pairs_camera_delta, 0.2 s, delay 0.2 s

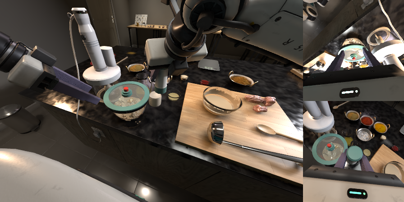R 31 -92 368, -15 12 98, 97 -18 17, 43. L -209 -25 347, 41 36 84, -66 -52 54, 75. Base. Head 20 44. Camera 404, 0 -72 -69

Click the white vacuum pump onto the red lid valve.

R: position x=-74 y=-17 z=+2 rotation rx=+0.2 ry=-6.4 rz=-5.9 grip=-9 | L: position x=+0 y=+0 z=+0 | base forward=+0 left=+0 turn_left=+0.0
